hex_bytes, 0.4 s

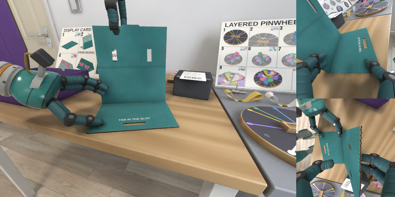R -76 -22 333, 0 100 1, -10 -1 99, 48, tips 0 -33 129, 12 32 131, -12 32 130. L -124 133 255, 81 48 33, 17 36 -92, 88, tips 0 53 146, 12 -52 147, -12 -52 147. Base. Head -24 25. Camera 169, 0 43 91, 100 0 0

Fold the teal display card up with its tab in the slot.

8005298757648007E5A008008008008008008008007FB80E8008008008008008003DB800800800800800800800800800800800800800800
